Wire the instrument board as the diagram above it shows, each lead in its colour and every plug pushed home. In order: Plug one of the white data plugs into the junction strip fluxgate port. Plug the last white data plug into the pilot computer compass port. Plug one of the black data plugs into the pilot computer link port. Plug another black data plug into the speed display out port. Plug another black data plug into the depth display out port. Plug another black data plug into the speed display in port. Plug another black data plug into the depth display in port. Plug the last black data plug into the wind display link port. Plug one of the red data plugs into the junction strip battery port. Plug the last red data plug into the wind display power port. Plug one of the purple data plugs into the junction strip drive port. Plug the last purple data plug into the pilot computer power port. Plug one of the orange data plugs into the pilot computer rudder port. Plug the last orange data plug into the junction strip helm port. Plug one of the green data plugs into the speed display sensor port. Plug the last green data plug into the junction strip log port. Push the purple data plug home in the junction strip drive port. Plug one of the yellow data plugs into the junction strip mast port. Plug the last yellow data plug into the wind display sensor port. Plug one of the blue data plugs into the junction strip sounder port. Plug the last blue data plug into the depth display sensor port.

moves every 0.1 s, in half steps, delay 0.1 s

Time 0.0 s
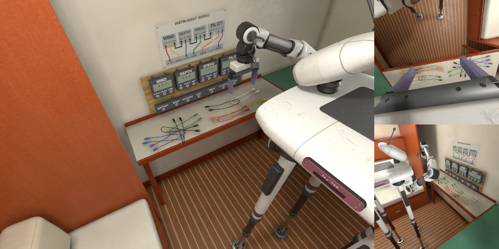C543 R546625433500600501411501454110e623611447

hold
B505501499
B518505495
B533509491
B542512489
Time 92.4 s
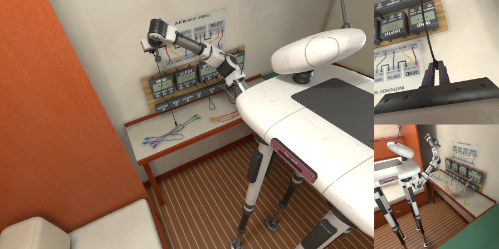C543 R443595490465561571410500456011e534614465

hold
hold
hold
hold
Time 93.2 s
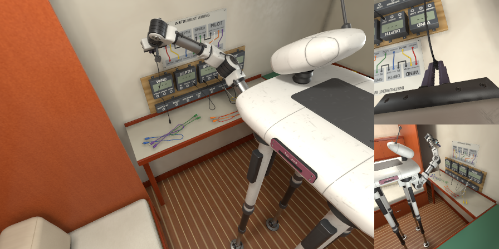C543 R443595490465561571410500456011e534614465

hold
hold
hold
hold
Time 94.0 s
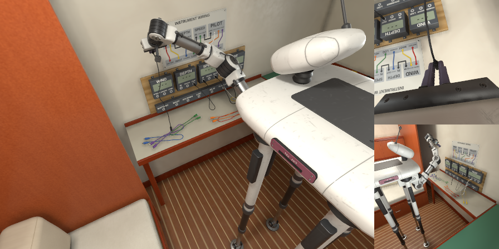C543 R443595490465561571410500456011e534614465

hold
hold
hold
hold
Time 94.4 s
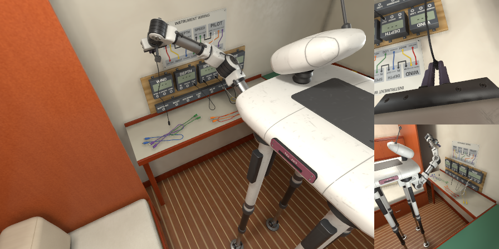C543 R443595490465561571410500456011e534614465

hold
hold
hold
hold
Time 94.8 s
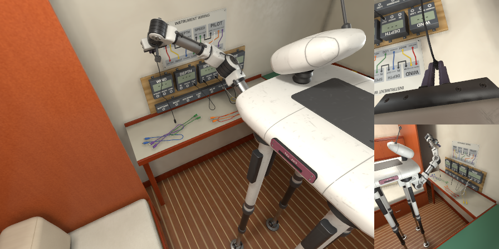C543 R443595490465561571410500456011e534614465

hold
hold
hold
hold
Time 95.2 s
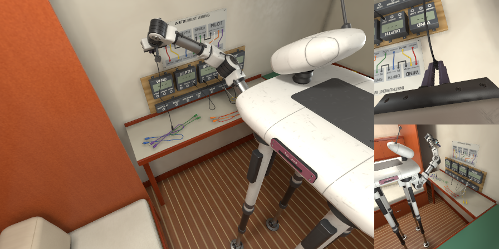C543 R443595490465561571410500456011e534614465

hold
hold
hold
hold
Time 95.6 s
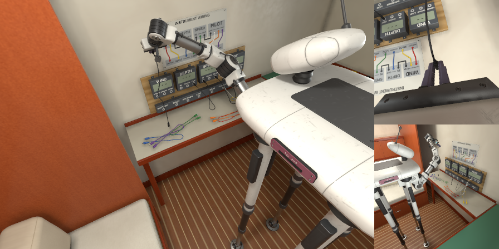C543 R443595490465561571410500456011e534614465

hold
hold
hold
hold
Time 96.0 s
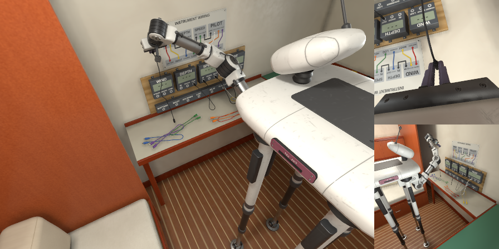C543 R443595490465561571410500456011e534614465

hold
hold
hold
hold
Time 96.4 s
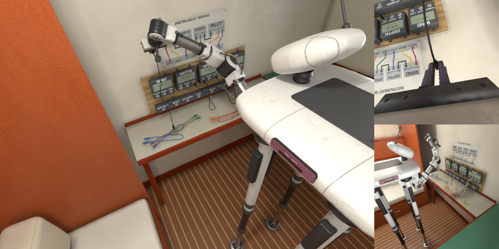C543 R443595490465561571410500456011e534614465

hold
hold
hold
hold
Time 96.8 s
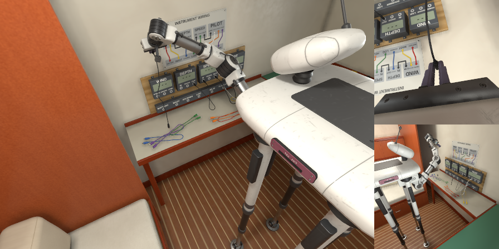C543 R443595490465561571410500456011e534614465

hold
hold
hold
hold
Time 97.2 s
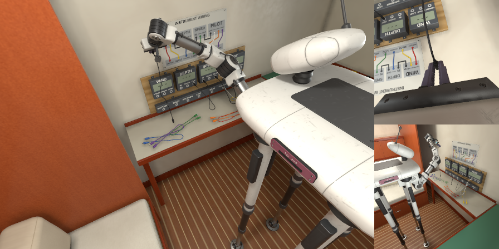C543 R443595490465561571410500456011e534614465

hold
hold
hold
hold
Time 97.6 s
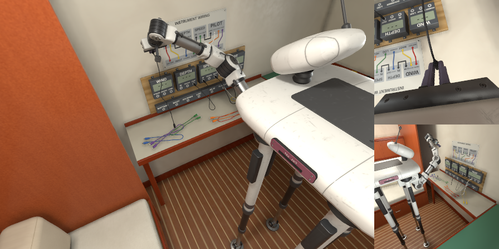C543 R443595490465561571410500456011e534614465

hold
hold
hold
hold
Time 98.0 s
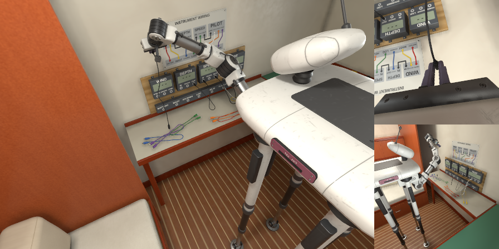C543 R443595490465561571410500456011e534614465

hold
hold
hold
hold
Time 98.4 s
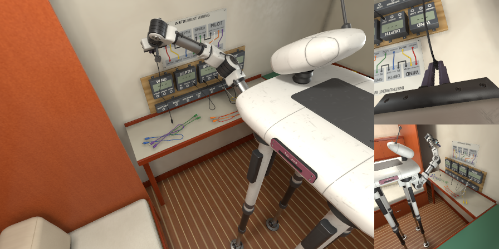C543 R443595490465561571410500456011e534614465

hold
hold
R500480500
R496462500
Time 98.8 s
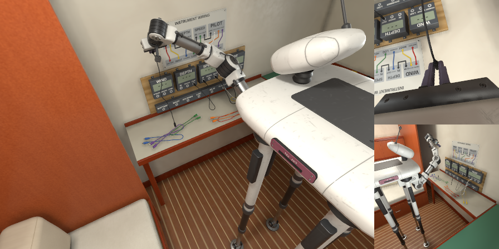C543 R443595490465561571410500456011e534614465

R483470494e469492472
R468490492e459500474
R460502492e457502473
R458500491e459500470
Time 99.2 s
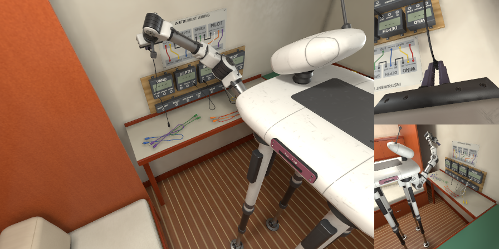C543 R439590489466562571410500457011e529612460

R457498489e459502465
R453500487e455500459
R441500485e442502440
R431498483e431502417
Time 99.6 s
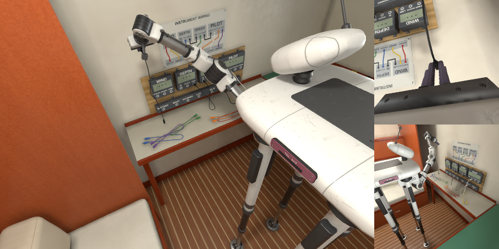C543 R429590487466562571410500457011e520612453

R435498483503500499500e436500406
R448502484e447498407
R455520488e460508430
R454542490e470520466
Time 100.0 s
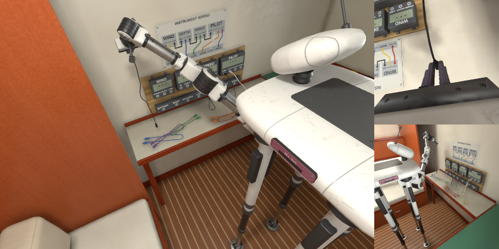C543 R417591484466562571410500457011e506612434

R455562492e479536512
R463570494
R497558501
R536538508
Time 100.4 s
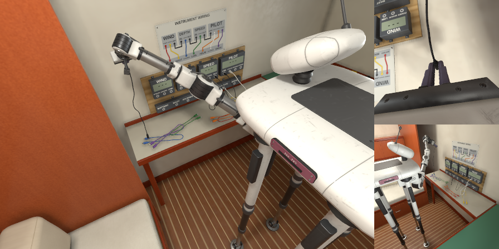C543 R408603482466561572410500457011e501619434

R572524516
R593520519
R603518522495500497500e573528598
R608518524493500497500e576522584
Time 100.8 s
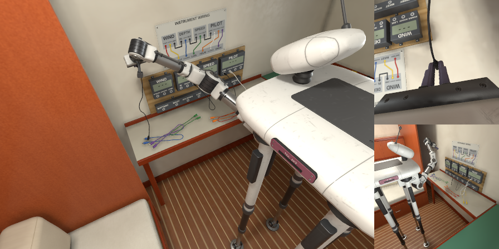C543 R423609485465561571410500456011e511628457

R609524522489500495500e574524572
R606534523487502494500e584514566
R600546522487502494500e597504561
R594558520490500493500e600510556
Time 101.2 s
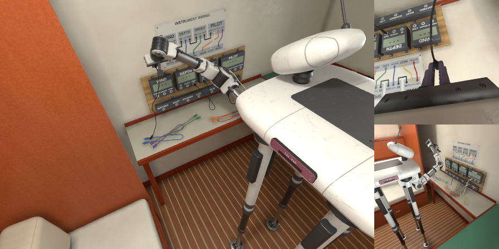C543 R445615490467566567410500457011e528633473

R586570518490500493500e603514548
R580578518491500496500e609508540
R578580517493500497500e619496529
R577582514493500497500e619492518
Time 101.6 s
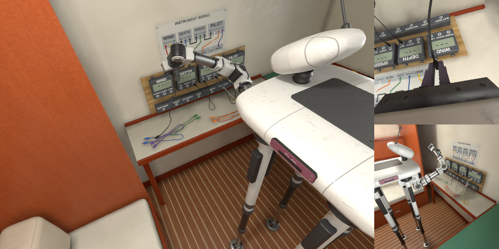C543 R463630494469571564410500456011e550635484

R572584512491500496500e608498511
R566590509487500494500e591510508
R556598504484500492500e568528510
R544604501480500491500e555524506
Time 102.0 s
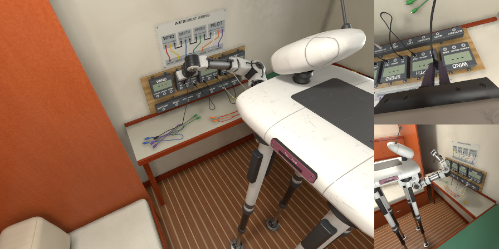C543 R476646496471575560410500456011e573636487

R525604512480500491500e535528505
R510598531482500492500e518540508
R490584555487500494500e501546512
R474566574493500497500e484538510
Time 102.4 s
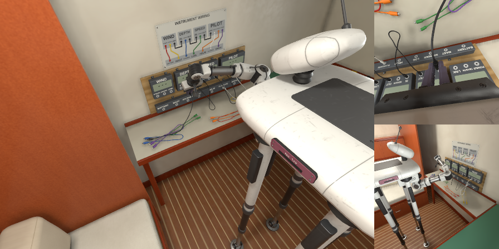C543 R483668499476584549410500456011e582643488

R467546580496500498500e474528508
R465532579498500499500e471522506
R470518568e470512503
R475506553
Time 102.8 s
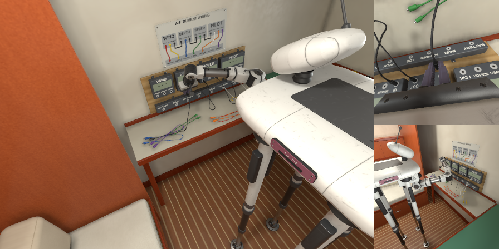C543 R476680517478587545410500457011e577649490

R484500530
hold
hold
hold
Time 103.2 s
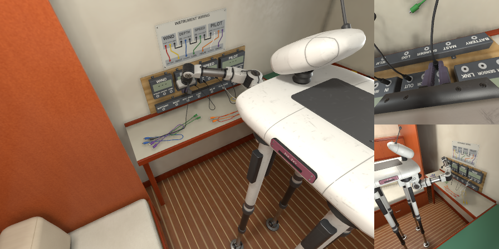C543 R473680522478587545410500457011e574650491

hold
hold
hold
R495498511
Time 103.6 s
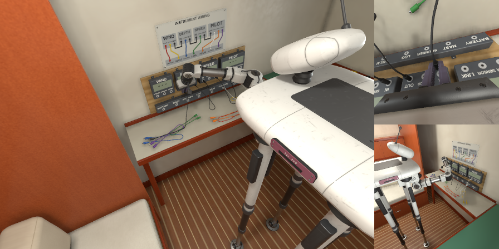C543 R473680522478586545410500457011e574650491

R490498522
R487498523
R488498521502500501500
R492500518
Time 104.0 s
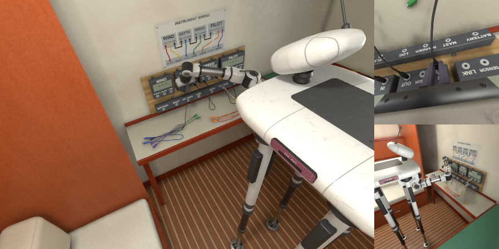C543 R471680526478586545410500457011e572651491

R492502518
R492504516
R492504518
R491506520
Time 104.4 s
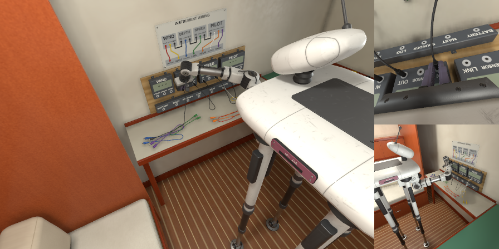C543 R470680529478586545410500457011e570651491

R490508522e489494499
R491508520e494496499
hold
hold
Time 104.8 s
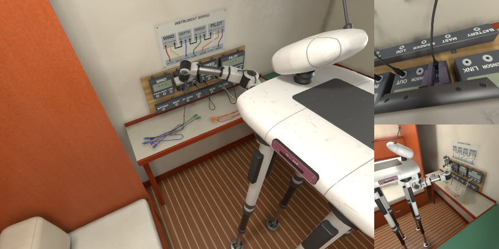C543 R469680529479587544410500457011e568650490

hold
R493506514
R496504509
R497502505
R499500502504500502514
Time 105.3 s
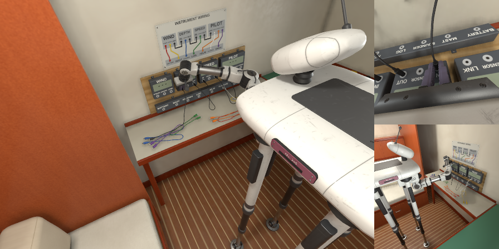C543 R469680529479587545410500457011e569650491

hold
R499500502
hold
R502498496500500500492
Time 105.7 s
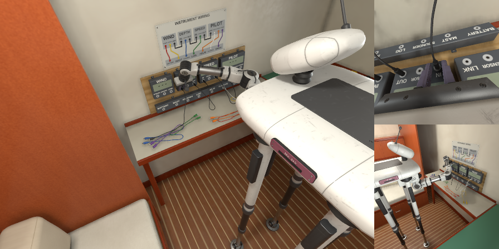C543 R469680530478586546410500457025e569650491

R507480486500498500500
R510464469500494500489
R513470440500482500500
R514488414500468500500e542498500
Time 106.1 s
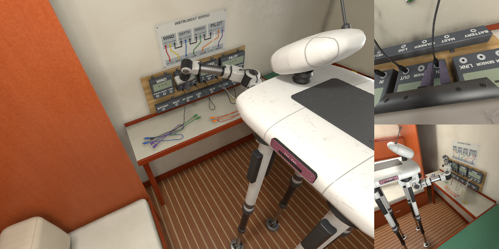C543 R471675525477586545411500454014e571649490

R514506399499456502500e553512500
R512518391497452501500e550524501
R511524388498450499500e537532502
R507526386498446499500e526532501
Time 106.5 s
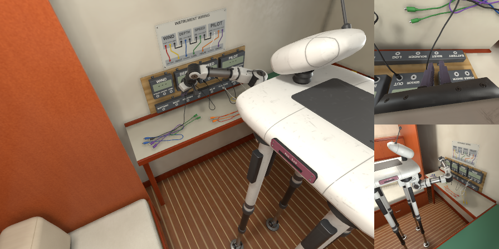C543 R474677503464586536430500429014e580651490

R493534388498442499500e510536502
R473542397498440499500e493544506
R448552414498440499500e462546506
R429558434498444499500e448542507
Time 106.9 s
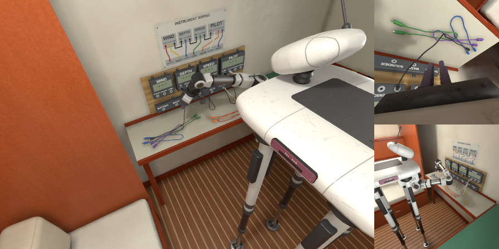C543 R470684481453586518465500406014e583658491

R420562445500446500500
R418562448500446500500
R421560443500446500500
R428558437499444502500e431538492
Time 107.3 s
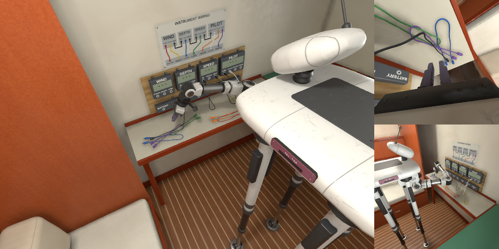C543 R453697469451587498505500400014e570668492

R433554440499444502500
R438550458500450500500
R439540507500468500500
R444530549
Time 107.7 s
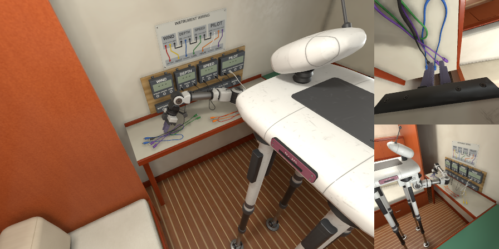C543 R439708459455587479541500409014e554675489

R457532544
R470538517e479512492
R483526503
R495508502
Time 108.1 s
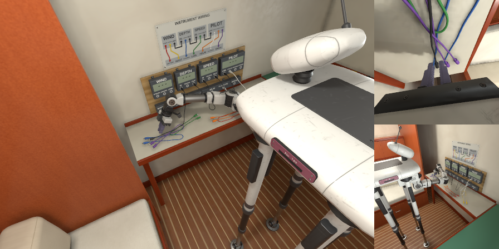C543 R431716466455587478543499410014e546679487

hold
hold
R492510498
R483518494
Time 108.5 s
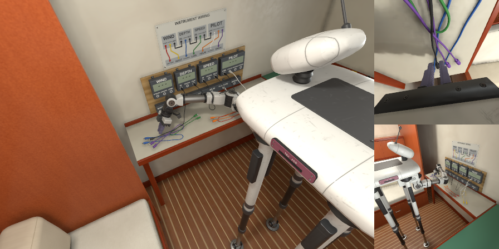C543 R430716466455587478543500410014e546679487

R480526491
R484528492
R487526494
R492522494
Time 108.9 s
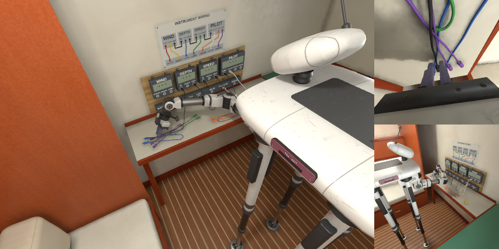C543 R426721465455587478543500410014e543681485

R495512496
R498504499
hold
R499500502500500500497
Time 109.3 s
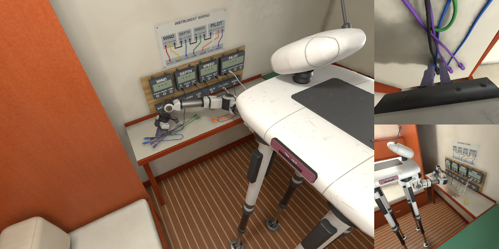C543 R426723464455587478543500410014e542683485

hold
hold
hold
R502500501500500500497
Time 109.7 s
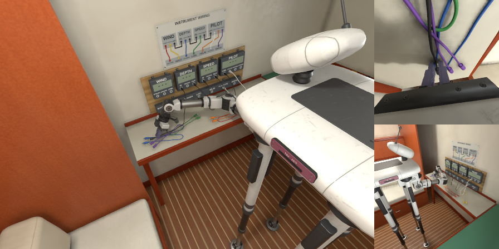C543 R425723464455587478543500410011e541683484

hold
R500500500500500500497
hold
hold
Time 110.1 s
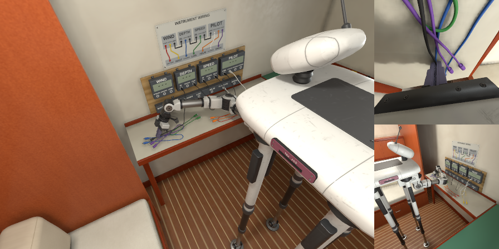C543 R426723464455587478543500410003e542683485

hold
R498486510500504500500
R496476522500508500507
R495478535500514500500e500478504
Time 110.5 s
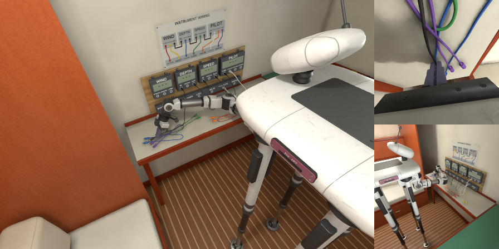C543 R425722466454587479541500409003e541682485

R493492543500518500500
R493500548500522500500
R494506546500520500500
R495518533502514501500
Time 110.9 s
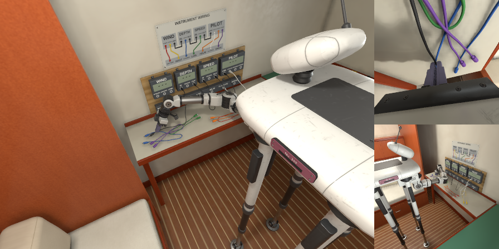C543 R424720474452587485529499404003e542680485

R496528518502508501521
R497522505
hold
hold
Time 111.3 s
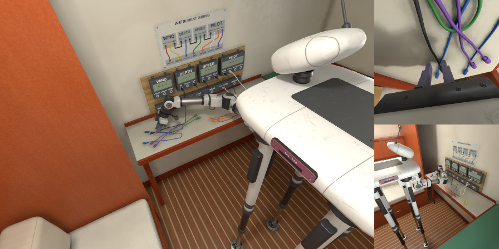C543 R423723478451586488523500403024e542681485

R501502498
R501486498
R499468497e498476504
R497452496500496500500
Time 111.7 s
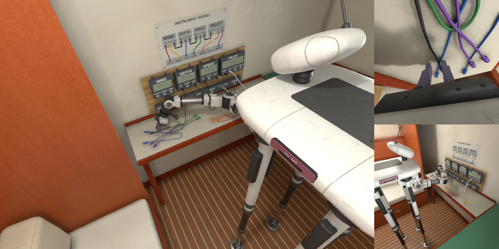C543 R423721478451586488524500403024e542681485

R495454496499492497500
R491476496498486499500
R489496495500484500500
R489506495500484500500
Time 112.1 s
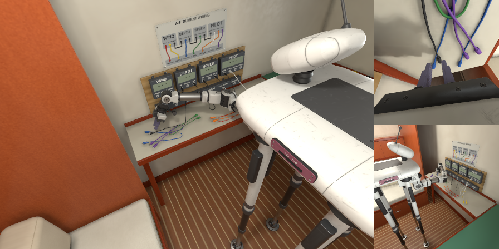C543 R422714477452587484531500405024e540676485

R491506496500486500500
R495504497500490500500
hold
hold
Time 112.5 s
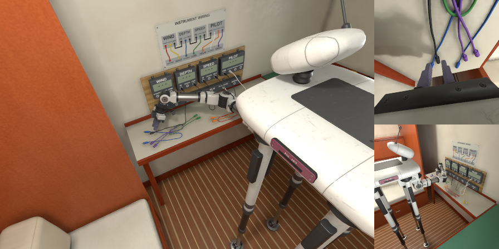C543 R420715476454587480539500408024e537677484

hold
R515502505500502500500
R532502511
R544500514500502500500e545502517
R544500514e543500516
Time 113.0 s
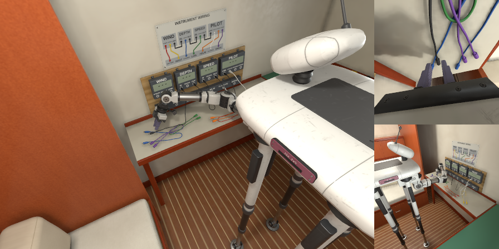C543 R424716477454587481538500408024e540678485

R542500513500502500500
R537502511
R522500506
R508500502
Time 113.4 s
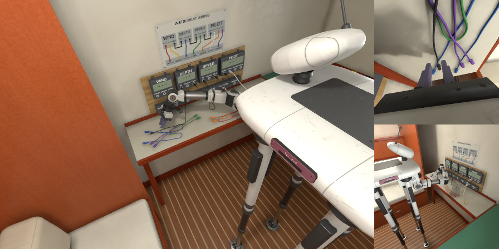C543 R432716480454587482537500407024e549679488

hold
hold
R493512497
R486524493
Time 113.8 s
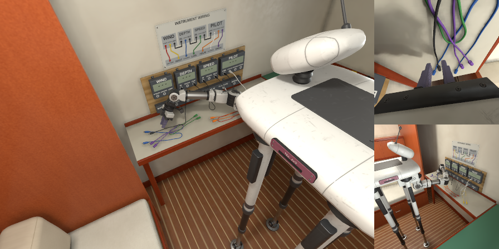C543 R433716480454587482537500407024e550679488

R482532492
R481532493
R486528493
R489524495
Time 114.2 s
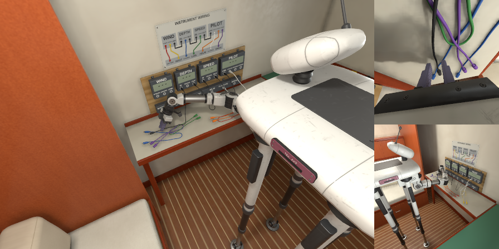C543 R430722479454587481537500407024e547682487

R495514497
hold
R498510499500500500497
hold
